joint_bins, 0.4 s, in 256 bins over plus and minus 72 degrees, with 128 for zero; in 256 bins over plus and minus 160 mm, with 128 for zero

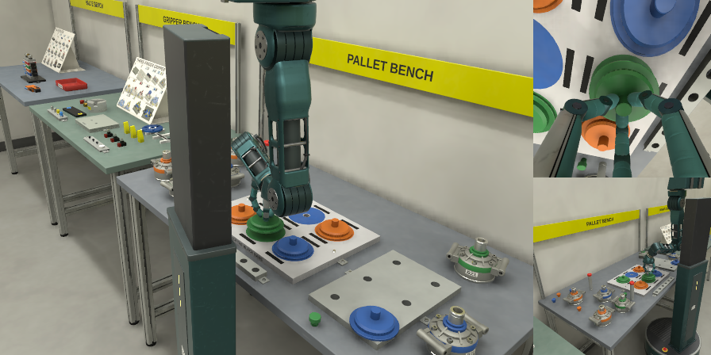R joints -94 -16 121 -41 -99 -102, 137 209 61, 0 0 -100, -99 -12 0, 15, tips 0 -14 152, 15 9 152, -14 8 152. Torso joints 832. Base. Camera -353 -978 764, 35 84 -41, 93 -37 2

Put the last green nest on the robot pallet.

129 128 127 128 129 128 28 128 128 128 128 128 128 128 128 128 128 128 128 128
